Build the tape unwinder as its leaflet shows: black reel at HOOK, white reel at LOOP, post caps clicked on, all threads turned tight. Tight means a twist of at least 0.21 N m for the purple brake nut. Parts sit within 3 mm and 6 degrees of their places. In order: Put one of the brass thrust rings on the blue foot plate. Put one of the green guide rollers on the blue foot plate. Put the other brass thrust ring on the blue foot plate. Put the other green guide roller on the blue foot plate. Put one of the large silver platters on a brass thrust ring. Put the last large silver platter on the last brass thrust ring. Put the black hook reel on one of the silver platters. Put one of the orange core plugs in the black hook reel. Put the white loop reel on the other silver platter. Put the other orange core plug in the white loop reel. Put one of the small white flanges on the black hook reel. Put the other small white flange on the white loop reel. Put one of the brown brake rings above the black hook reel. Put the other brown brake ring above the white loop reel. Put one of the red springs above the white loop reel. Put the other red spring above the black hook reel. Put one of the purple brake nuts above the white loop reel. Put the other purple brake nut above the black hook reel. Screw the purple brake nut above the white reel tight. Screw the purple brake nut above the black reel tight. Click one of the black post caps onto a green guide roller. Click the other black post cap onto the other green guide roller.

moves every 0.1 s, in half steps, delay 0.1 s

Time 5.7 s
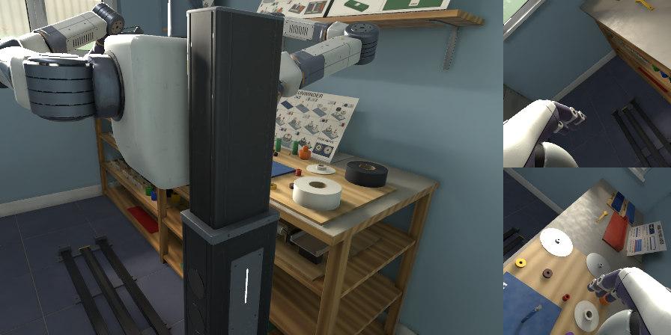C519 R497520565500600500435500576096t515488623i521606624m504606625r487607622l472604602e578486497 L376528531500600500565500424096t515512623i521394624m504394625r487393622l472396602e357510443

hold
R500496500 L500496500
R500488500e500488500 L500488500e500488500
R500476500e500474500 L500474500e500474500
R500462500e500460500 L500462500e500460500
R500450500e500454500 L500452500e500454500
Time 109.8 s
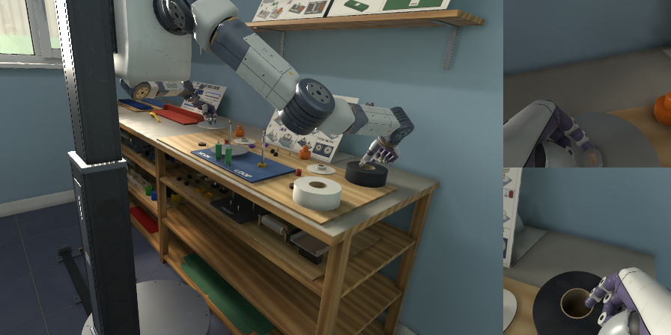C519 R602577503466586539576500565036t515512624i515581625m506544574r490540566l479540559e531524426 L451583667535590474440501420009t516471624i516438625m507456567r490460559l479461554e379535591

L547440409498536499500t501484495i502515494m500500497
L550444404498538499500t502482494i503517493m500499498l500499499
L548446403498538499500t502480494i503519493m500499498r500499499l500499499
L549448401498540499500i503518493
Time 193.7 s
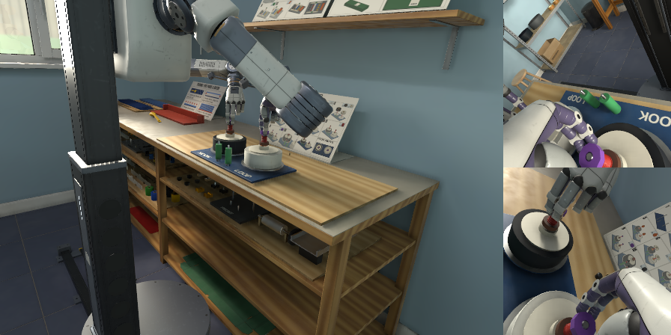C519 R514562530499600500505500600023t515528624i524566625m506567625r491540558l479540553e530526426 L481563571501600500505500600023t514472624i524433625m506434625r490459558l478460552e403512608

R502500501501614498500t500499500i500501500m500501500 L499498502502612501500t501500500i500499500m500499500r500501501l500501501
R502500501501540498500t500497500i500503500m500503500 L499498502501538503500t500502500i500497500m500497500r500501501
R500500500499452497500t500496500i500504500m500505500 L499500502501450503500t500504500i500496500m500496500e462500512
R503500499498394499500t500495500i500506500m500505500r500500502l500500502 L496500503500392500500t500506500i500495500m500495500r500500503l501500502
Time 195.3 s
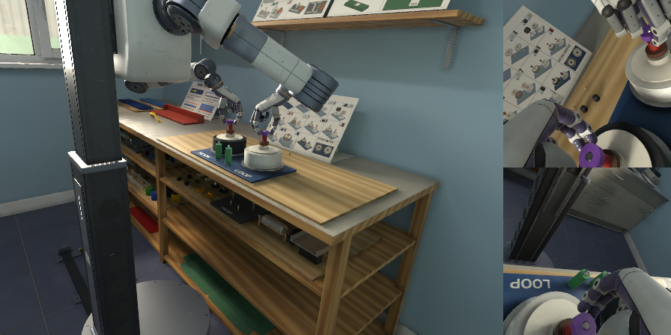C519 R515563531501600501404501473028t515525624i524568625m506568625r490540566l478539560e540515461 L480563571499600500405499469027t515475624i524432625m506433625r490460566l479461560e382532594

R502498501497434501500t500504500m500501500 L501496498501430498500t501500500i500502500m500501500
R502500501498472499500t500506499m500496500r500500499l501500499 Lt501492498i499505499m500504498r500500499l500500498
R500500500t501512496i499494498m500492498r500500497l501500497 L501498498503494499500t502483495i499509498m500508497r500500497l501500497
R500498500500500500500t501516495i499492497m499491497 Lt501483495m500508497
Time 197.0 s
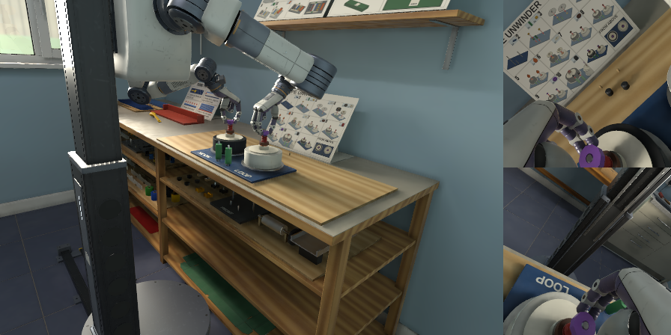C519 R515562531500600500410500457024t515527624i524566625m506566625r490541557l478541551e541510467 L480562571499600501412500452024t514474624i524435626m506435625r490458556l478458551e386538588

R501498498502614501500t502513497 L500498500498614499500t501491498i499504499m501504499
R500498500500614500500 L500498500498614499500
R500498500500612500500t502512497 L500498500498612499500t500489498i499505499m500504498
R501498498502612501500t502511497 L500498500498610499500m500505498
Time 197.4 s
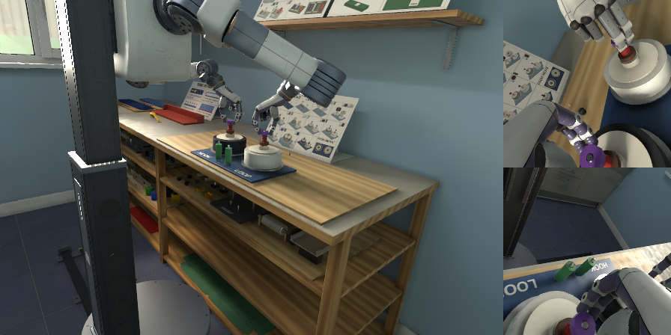C519 R515562531501600499405501530024t515527624i524566625m506566625r490543556l478542551e542512449 L480562571499600501403499526025t515474624i524434626m506435626r490457556l478458551e379523601

R501498498503614499500e492494406 L500498500497612501500t500491498m500504498
R498498499503614499500t501510497e478514421 L500498500497614501500i499504499
R498498499502614501500e452558437 L500498500497616501500t499493499e589502503
R498498499502616501500t501511497e433586456 L500498500498616499500t499494499i500504499m500504499
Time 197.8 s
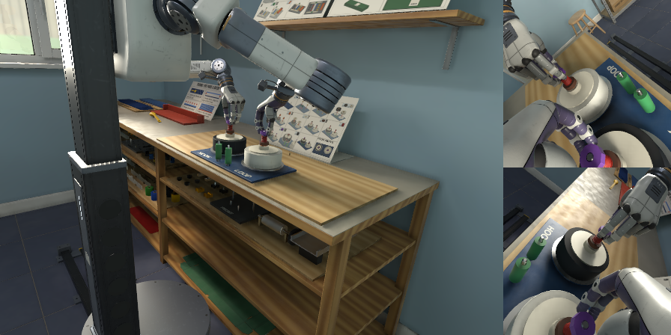C519 R515563530500600499452501587024t515527624i524566625m506566625r490543556l478542551e540513432 L481562571500600500448500585025t515474624i524433626m506434625r490457556l478458551e389517606

R501498498501616498500t502514496i499492498m500493497 L500498500500616500500r500501501
R500498500501618498500t501506499i499496499m500497499 L500498500500616500500t500497499i500502499m500502499r500501500
R500498500501616498500t500499500i500501500m499500500 L500498500502614501500t501500500i499500500m500500499r500500499e605478489
R500496500501564498500t500497500i500502500m500502500 L502498501502562501500t500502500i499497500m500498500r500499499e559468503
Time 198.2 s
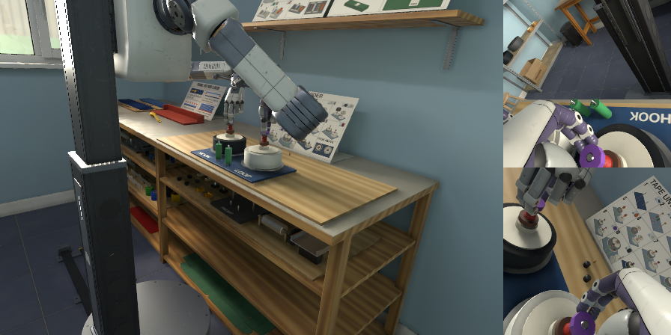C519 R514563530499600500536500593026t515526624i524567625m506567625r490543556l478542551e525532429 L481562571500600500533500595026t515475625i524433625m506434625r490457556l478458551e413516605

R500498500501478498500t500496500i500504500m500504500 L500500500502478501500t500504500i500495500m500495500r500499500
R500500500499412497500t500496500i500504500m500504500 L496502503499412502500t500506500i500494500m500494500r500501502l500501502
R500500500500390500500m500504500r500499502l500499501 L496502500500388500500t500504500r500502506l500501503
R500498500500386500500i500502500r500497503l501498503e549438501 L499500502500384500500t500501500i500499500r500501504l501503504
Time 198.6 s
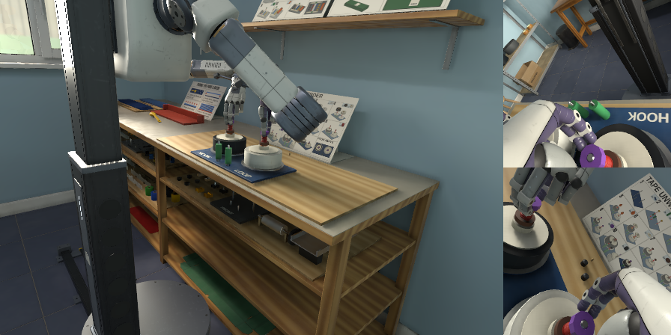C519 R515562530501600499501501600035t515522624i524571625m506571625r490543556l478542551e531525426 L481562571499600500497500600037t515480625i523427626m506428625r490458558l478459553e404515607

R502498501502388501500r500497505l501498506 L500500500500386500500r500503504l501501505
R502498501501388503500r500499506 L500500500499388497500r500502504l500500503
R500500500501388503500 L498500499499388497500l500500503
R499500502499388502500r500501503l500500502 L499498497499390497500e426534473
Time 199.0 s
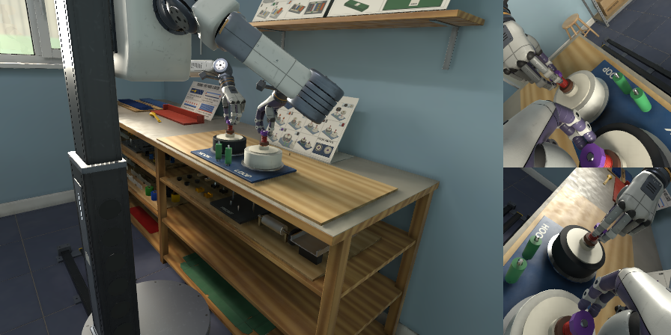C519 R515562530501600500433501574036t514521624i524572625m506573625r490540563l479540557e538518433 L480562571499600500429499571037t515479625i524427626m506427625r490461564l478460558e386515607

R498500504499388502500r500500502l500500502 L499498497499390497500r500500502e443556457
R498500504499388502500t501505500i500495500m500496500r500500502 L499500497501388498500t500494500i500506500m500505500r500499502l500500501
R499500502499388502500 L501498498501386498500
R499500502500384500500i500495500m500496500 L504498497501384498500t500494500i500506500m500505500
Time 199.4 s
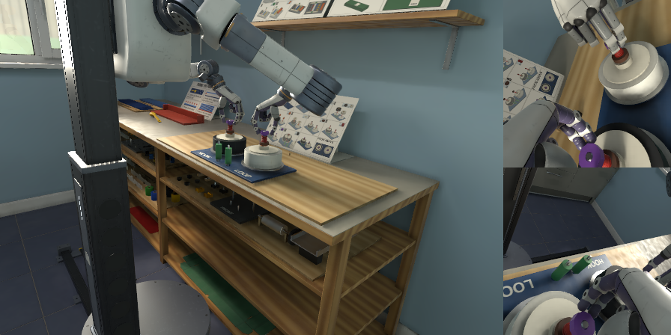C519 R515562531500600500400500508030t515525624i524569625m506570625r490541565l478540559e540516452 L480562571499600500400499504029t515475625i524431626m506431625r490460566l478461559e379526599

R499498502500384500500t500504500i499500500m500496500e501470602 L503498499501384498500t500498499i500502499m500501499
R497498501500418500500t500503499i499498499m500499499e514448573 L502498501501416498500t500492498i499504499m500503499r500500498l501500499
R500500500498498499500t500510497i499495498m500496498r500500498l501500498e520458506 L500498500501496498500t502483495i499507498m500506498r500500497l501500497
R501502498498576499500t501518495i499491498m500493497r500500497e514494438 L500498500503576499500t504478493i499509497m500508497r500500497
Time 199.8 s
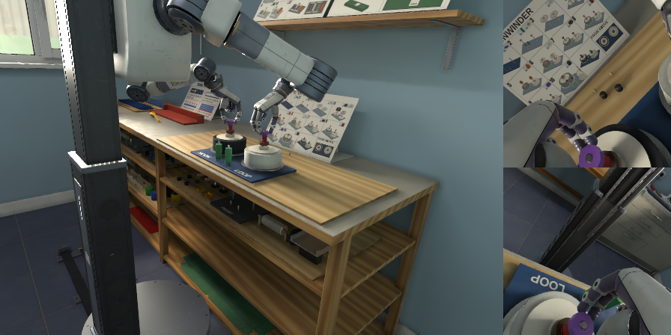C519 R515562531500600501410500456026t516526624i523568625m506567625r490541565l478540559e541511465 L480562571500600499412499452026t514474624i523434625m506433625r490460565l479461559e384536590

R500500496499614502500t502519495i499491498r500500497l501500497 L500498500503614499500r500500497l501500497
R499500497499620502500t503519495i499490498m500492498r500500497 L503498499499620497500i499511497m500508497r500500497
R499500497499618502500r500500497l500500498 L503496499498618499500t502480494r500500497l500500498
R499500497502612501500i499489497m500492497r500500497l500500498 L501496498498612499500r500500497l500500498e534428551
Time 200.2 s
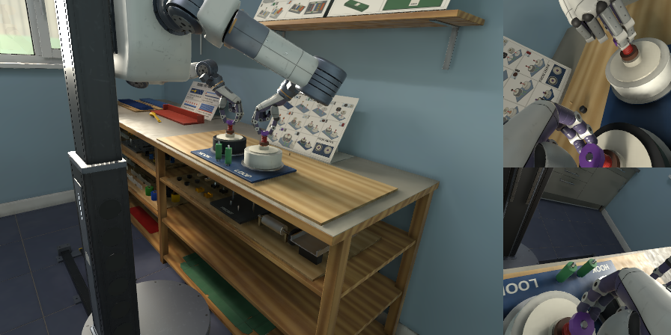C519 R515562531500600499407501536023t514528624i524567625m506566624r490540561l479540555e543512445 L480563571499600501405499533023t516472624i524434625m506435624r490460561l479461555e380520603

R499500497503614499500i499490497r500500497l500500498 L500498500498612499500l500500498
R497502496503614499500e473524418 L500498500498612499500t501481494i498509498m500506498r500499497l500499498e571468523
R496500498502614501500t503517495i498491498m500493498r500501498l500501498e446566434 L501498498498614499500t501483495
R496500498502616501500t504516495r500501498e426594455 L501498498497616501500t500485496i499509498m499506498l500499499
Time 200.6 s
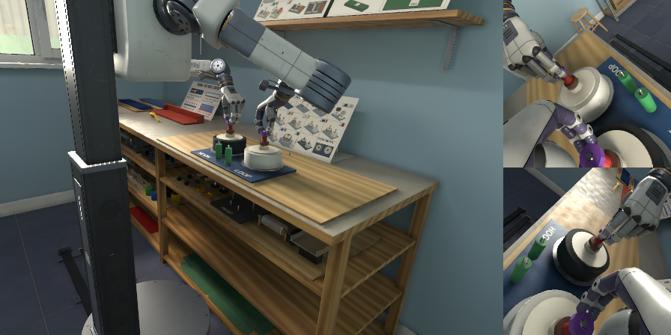C519 R515562530501600500449501586023t514528624i524566625m506566624r490540559l479540553e540513432 L480562571500600501446499584023t516472624i524433625m506434624r491460558l479460552e388513608

R498502499500618500500l500501498 L501498498499620502500t500488497i499508498m500504499r499499499l500499499
R497502501501620498500t503513497i499493498m500494498e429584506 L501498498500622500500t500490498i499506499
R497502501501624498500t501505499i500497499m500498499l500500501 L500498500500624500500t500496499i500502499m500501499r500499500
R497500501501614498500t499499500i500501500m500501500r500500501 L500498500500612500500t500501500i500499500m500499500r501501501l500501501e598474485
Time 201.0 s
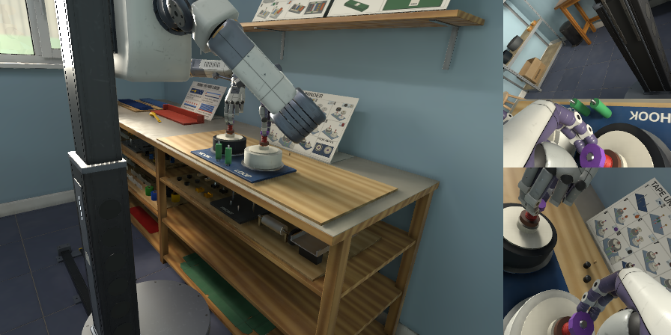C519 R515562530500600500536500593024t515528624i524567625m506566624r490541557l478541552e523534429 L481562571501600500534500594025t516473624i523433626m506434625r490458557l478459551e414512607

R500500500500542500500t499497500i500503500m500503500 L500500500501538503500t500502500i500497500m500497500e537472503
R500502500498454499500t500496500i500505500m500505500 L497500501501452503500t500504500i500495500m500495500
R503502499498396499500 L496502503501394503500t500506500i500495500m500495500r499500503l500500502
R500498500500380500500t501497500r500500502l500500501 L496500500500378500500t499504500i500497500r499500504
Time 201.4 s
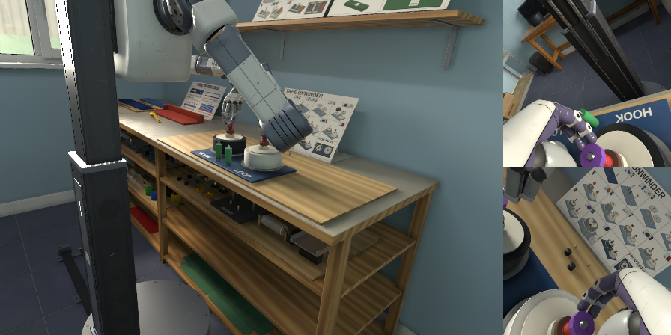C519 R515563530500600499526501596033t514524624i524572625m506571625r490541558l478541553e525532428 L481562571499600500524500597034t516477624i524427626m506429625r491460558l478460553e412510608

R500496500502382501500r500498503l500500503 L498500499501380498500r500501504l501501505
R502498501502388501500t500498500r500499506l501498505e553436516 L498500499501384498500t499501500i500501500r500501503l500500503
R502500501502388501500t500499500 L500500500498386499500r500500502l500500503
R502500501501388503500l501499503 L500500500498386499500r500500502l500500502e411502497
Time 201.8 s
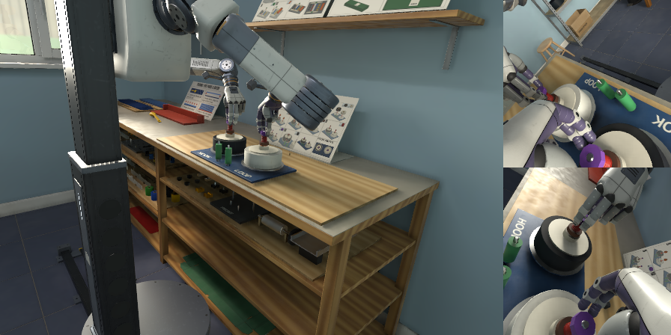C519 R515562530501600499460501592036t515522624i524572625m506572625r491540563l479539557e534522428 L480562571499600501457499590037t515479624i524427626m506428625r490461563l478460557e397510610

R499500502501388503500m500501501r500500502l500500502 L499500497499388497500r500500502e422532477
R499498502501388503500 L500498496499388497500r500500502e434570453
R499498502499388502500t500504500i500495500m500496500 L499498497499388497500t500495500i500506500m500504501r500499502l501500501e454594433
R499500502499386502500m500495500 L498500499501384498500
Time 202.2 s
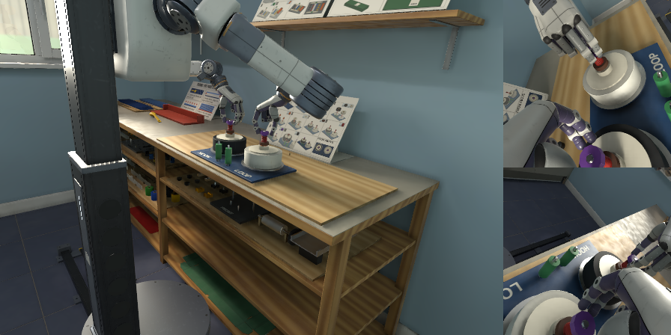C519 R515562530500600501405500531034t515522624i524571625m506572625r491540565l479539559e540517445 L480562570499600499404499528035t515478624i524429626m506428625r490460565l479461559e380521603

R499500502498384499500t500504500i500495500m500495500 L500500500503382499500t500495500i500506500m500505500
R499500502498382499500t500504500i500497500m500496500e500472608 L502498501503380499500t500499500i500501500m500502500
R499500502498392499500t500501500i500499500m500499500e508452594 L502498501501390498500t500496499i499503499m500503499r500500499
R499500502498432499500t501509498i499496499m500496498r499501499l500500499 L500496500501430498500t501488497i499507498m500506498r500500497l500500498
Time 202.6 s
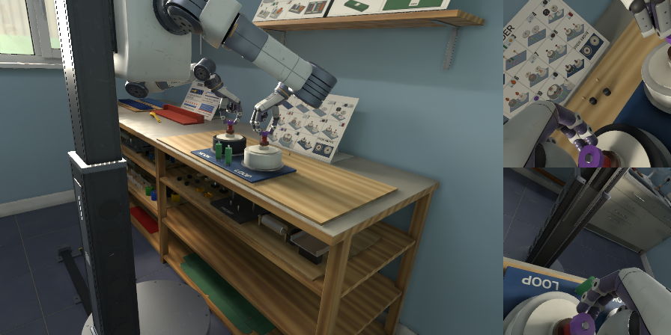C519 R515562531500600501410500456027t515526624i524567625m506567626r491540565l479539559e540512465 L480563571500600499412499453027t515475624i524433626m506432625r490460566l479460559e384536590

R500500500498474499500t502516496i499492498m500493497r500500497l501500497 L500496500503470499500t502479494i499510497m500509496
R501500498t502519494i498489497m499491496r500500497 Lt502482494r500500497l500500497
Rt501519494i498488497m499490497r500500497l501501497 Lt502487497i499507499m499508498r500500497
Rm500490497r500500497l500500498 Lt502486496i499507498l501500498
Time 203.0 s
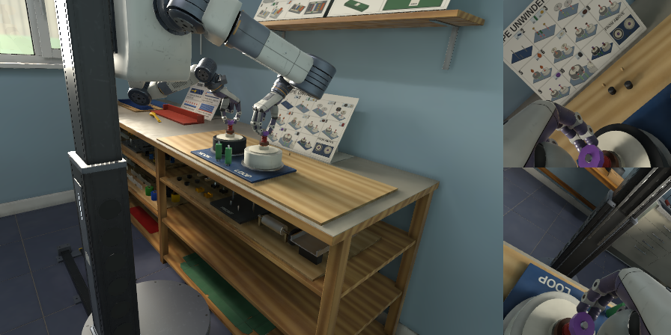C519 R515562531500600500416500446023t515528624i524567625m506566625r490540563l479539557e541510468 L480563570500600500419500442023t515472624i524435625m507433625r490460563l479460557e387539587

R501500498500530500500r500500497l500500498e507498479 L501498503500532500500t502487497m500507498r500500497l501499498
R501500498498572499500t502518495m500491497r500500497l500500498 L499500502500574500500t501489497i499506498m500506497l500499498
R501500498498602499500t502517495i499490497m500492497r500501497l500501498 L498500504500604500500i499505499m500505498r500500497l500500498
R501500498500612500500t504515496i499491497m500493497l500501498 L498498504498614499500l500500498
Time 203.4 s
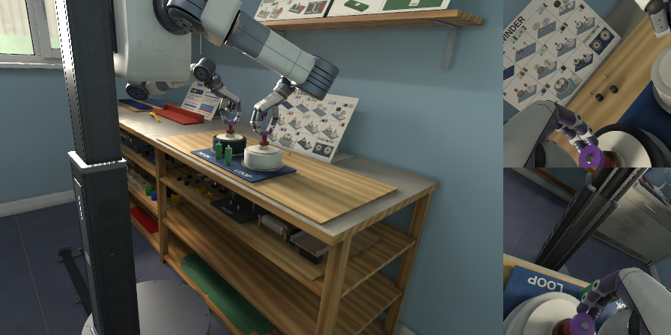C519 R515562531500600499404500472023t513528624i523566625m506566625r490540559l479540554e542510464 L480563571499600500405500469023t516473624i524435625m506434625r491460559l479459554e383535591

R503500499502612501500t504513497i499492498m500494498l500501498 L498498504498614499500t499487497i499507498r499499498l500499498
R503500499502610501500t504512497i499493498r499501499 L500500504498614499500t499486497m500506498e508442545
R501500498500610500500t504511497l500501499 L500500504498612499500l500499499
R501502498500612500500r500501499 L500500504498612499500t498488497r500499499l500499499
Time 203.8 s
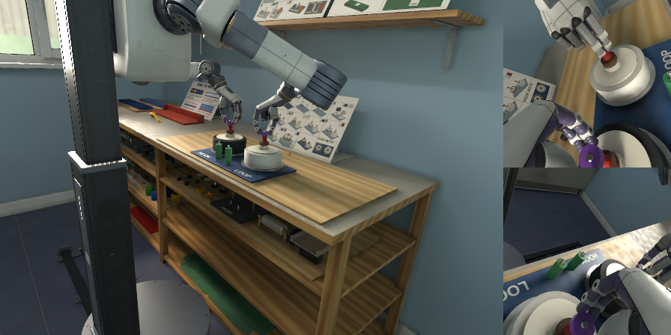C519 R515563530500600499415501553024t513528624i524567625m506567625r490541557l478541552e541513440 L480563571499600501415499553023t517472624i524434625m506433625r490459557l478459552e382519604

R501502498502610501500t504510498m500494498r500501499 L503500504498612499500t498490497i499507498
R499500497503608499500t504511497i499492498m500493498r500501499e470528432 L503500504498614499500t498492498i499507499m500505498r500499499
R499500497501608498500t504513497i499490498r500501499e453556451 L503498504498612499500t498493498i499506499r500498499
R499502497500610500500m500492497 L502500501499612502500t498493498
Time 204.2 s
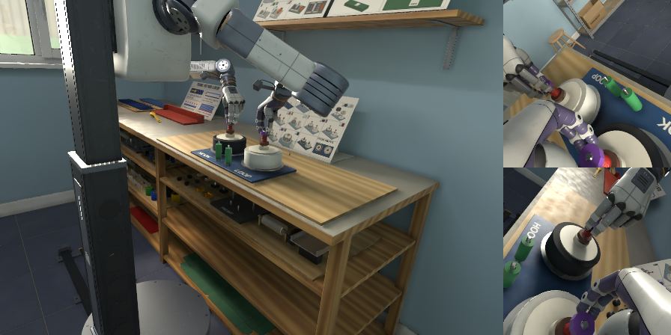C519 R515563530500600499472501596024t514528624i524567625m506567625r490542556l478542551e536518427 L480562571501600500474500596024t516472624i525433626m506433625r490458556l478458551e397517606

R500502500500610500500t502507499i499494499m500496499 L502500501499614502500t499496499i499504499m500503499r500499500
R500502500501610498500t500501500i499499500m500499500 L502500501499614502500t500499500i500501500m500501500r500501500
R500500500501576498500t500498500i499502500m500502500 L502498501500576500500t501502500i500498500m500498500e571474498
R500500500501498498500t500496500i500504500m500504500 L502500501500496500500t500504500i500496500m500496500r500501500
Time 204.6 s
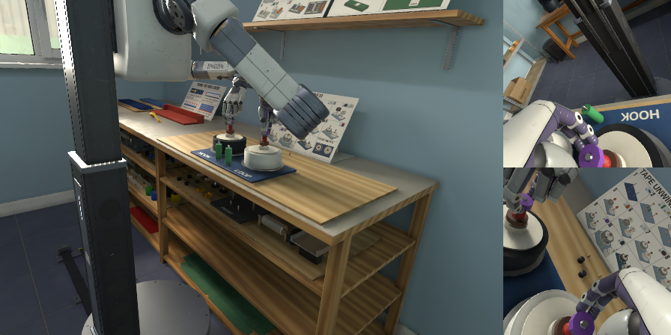C519 R515563530499600500538500592026t513527624i524568626m507568626r490543556l478542551e527530429 L481562571500600499542500591026t517473624i525432626m506432626r490458556l478458551e415515605

R500500500500428500500t501495500i500505500m500505500 L499500502501424503500t499506500i500493500m500494500r500501502l500501501
R500498500500396500500r500499501 L496502500499392502500t499505500i499495499m500496500r500501504l500502503
R500498500502392501500r500497503l500499501 L496500500500388500500m500499500r500503504l501502506
R502498501502392501500t501498500i500500499r500498506l500498505e535458523 L498500499500388500500t499501500i499500500r500501506l500501504
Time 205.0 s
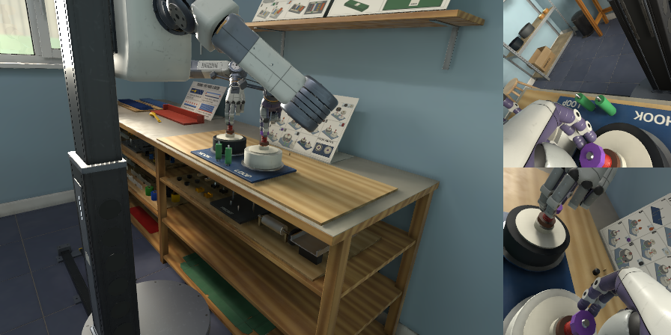C519 R515563530500600499482501598035t514522624i524573626m507572626r490541557l478541551e535520427 L480562571500600500483500599038t516479624i524426625m506427626r490460560l478460554e400516607

R504498502502392501500l500499504 L498500499498390499500i500501500
R501498503501392503500 L498500499499390497500r500499503l500500502
R501498503501392503500r500500502l501499503 L498500499499390497500r500500502e422518480
R498498504499392502500r500500502 L499500497501390498500r500500502e438544463
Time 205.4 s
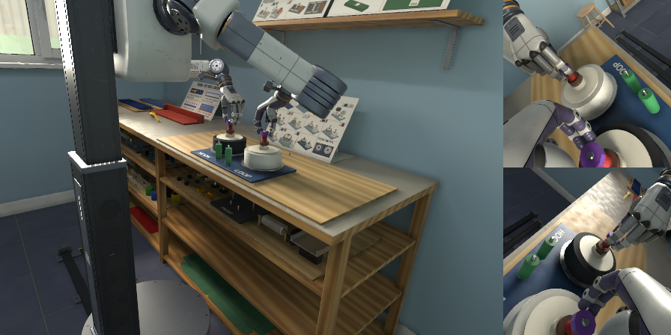C519 R515563530500600499427501569036t515521624i524572625m507573626r490540562l478540556e539516433 L480562572500600500427500568037t515479624i524427625m506427626r490460564l478460557e387516607

R498498504500392500500t500504500i500496500m500494499r500500504l501499504 L500500496500388500500t500495500i500505500m500506500l501501502
R499500502500390500500l500500502 L501500498500386500500e482566448
R499500502499388502500t500504500i500496500m500495500 L501500498501384498500t500495500i500505500m500506500
R500500500497388501500t500503500i500496500m500501500 L501500498501382498500t500496500i500499500m500501499
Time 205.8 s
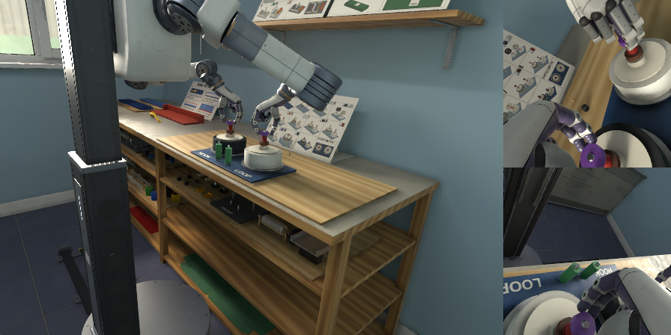C519 R515563530500600500400500503029t515524624i524569625m507569625r490540566l479539559e541515451 L480562571499600499400499501029t515475624i524431625m506432626r490460566l479461559e379525600

R500498500498402499500t500503500m500501500e501468589 L501500498501396498500t500497500i500502500m500502499
R500500500498476499500t500504499i499499500m500497499e509472525 L501500498503472499500t501489497i499505499m500506498r500500498l500500498
R502500501500556500500t501512497i499496499m499492498r500500497l500501498 L501500498502556501500t503481494i499510498m500509497r500500497
R501500498500604500500t502519494i498491497m499489496l501500497 L499500502502606501500t502484495i499507498l501500497
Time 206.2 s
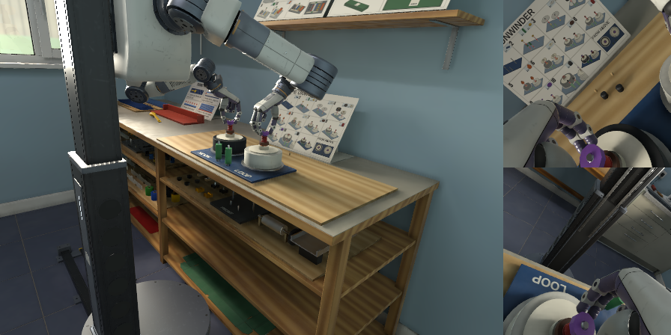C519 R515563531500600500407500463026t515526624i524567625m507568625r490540566l479539559e541510465 L480563571501600500409500459025t515474624i524433625m506434625r490460565l479461558e383537589

R501500498500614500500r500500497l501501497 L500500500500616500500t501482495i499508498m500508497r500500497
R501500498500612500500t503519494i499490497m500490496r500500497l501501498 L501500498498616499500t500483495r500500497l501499497e504414567
R501500498500610500500m500490497r500500497l500500498 L500498500498614499500r500500497e529406569
R501500498502610501500t503518495r500500497l500500498 L499498502498610499500t500483495r500500497l500500498e548422554
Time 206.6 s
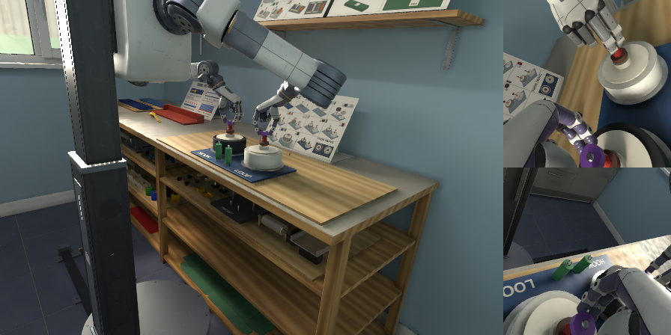C519 R515563531500600499406501535023t515528623i524567625m506566625r490540562l479540556e542513448 L480563571500600500406500534024t515473624i524433625m506434625r491460561l479460555e379522602

R501498498502608501500r500500497l500500498e482510412 L499500502498606499500t500484495i499507498r500500497l500500498
R499498497503606499500e464534425 L500500500499608502500
R498500499501610498500i498489497r500501498l500501498e444566439 L500500500499614502500t499486496r499499498l500499498
R498500499500614500500e439574457 L500500500499618502500
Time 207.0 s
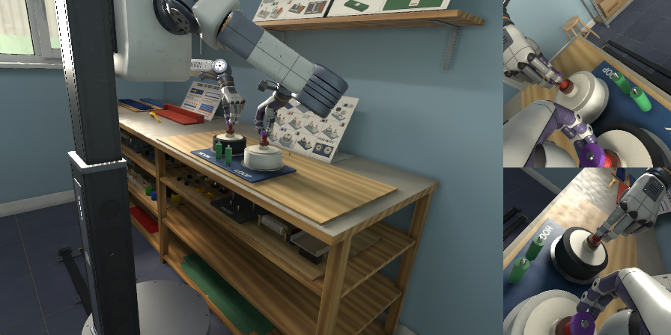C519 R515563530500600499452501588023t515529624i524567625m506566625r490540559l479540553e539516431 L480563571500600500453500588024t515472624i524433625m506434625r491460558l479460553e390512609

R498500499500618500500t502517495i498490497r499501498l500501498 L500500500500620500500t499487496l500499499
R500500500501620498500t501510497i499494498m500494498r500500499l500500499 L500498500500622500500t500492498i499504499m500505498e612484488
R500500500501622498500t500502500i500499500m500499500r500500501l500500501 L499500502500622500500t501498500i500501500m500501500
R500498500503590499500t500498500i500502500m500502500 L499498502501588503500t501501500i500498500m500498500l500501501
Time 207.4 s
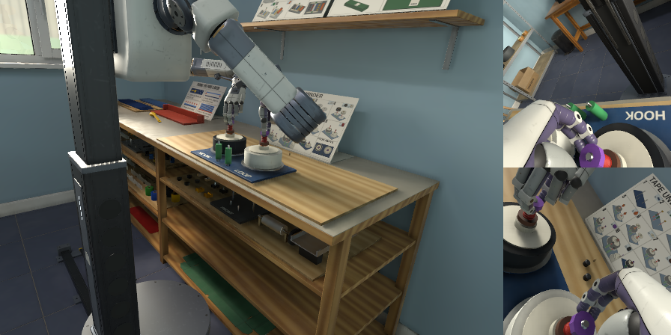C519 R515563530499600499538501593024t515527624i524567625m506566625r490541557l478541552e524533429 L481563571501600499542500591025t514473624i524432625m506433625r490459557l479459551e416510607

R500500500501506498500t500497500i500504500m500504500r500500501 L499500502501502503500t501503500i500496500m500496500r500500501
R500500500501428498500t501496500i500504500m500504500 L499500502502424501500t500504500i500495500m500496500e437506517
R503500499500390500500i500502500 L497500501500386500500i500497500
R502498501502382501500t500497500i500501500m500503500r500499503l501498503 L498498499500378500500m500498500
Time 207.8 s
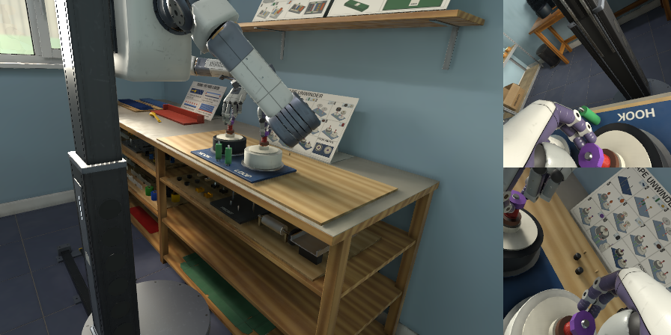C519 R515563530500600499513501599033t515523624i524571625m506571625r490541558l478541553e529528426 L480563571499600500516500599034t515477624i524428625m506428625r490459558l478460552e409510608

R502496501502384501500i500501500r500498503e546442510 L498500499498378499500r500501501l501500501
R502496501502388501500t500498500r500500505l500500502 L500500500499380497500t500501500r500501504l501501504
R501496503501392503500l500500502 L500500500499386497500
R501498503501394503500r500501503 L499498497499390497500t500501500r500501503l500501503
